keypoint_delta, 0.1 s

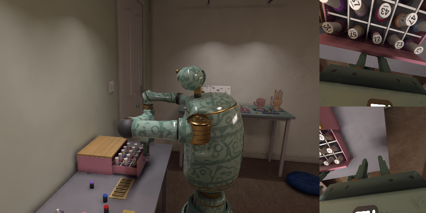R -78 490 1463, -1 100 0, 17 1 99, 31. L -73 574 1188, 1 100 -1, 17 1 99, 31. Base. Camera 661, 0 23 97, 100 -1 0

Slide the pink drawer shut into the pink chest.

R498501501501500500501500500 L456500507497501501497501501 B500500500
